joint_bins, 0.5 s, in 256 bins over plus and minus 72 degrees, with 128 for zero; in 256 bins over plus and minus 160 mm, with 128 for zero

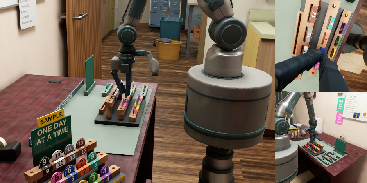R joints -22 31 130 -2 19 -76, 405 146 107, 0 -1 -100, -99 -17 0, 2. Torso joints 194. Base. Camera -34 1436 616, 27 -90 -35, -95 -30 3

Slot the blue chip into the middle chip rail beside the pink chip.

127 129 127 128 128 129 0 128 128 128 128
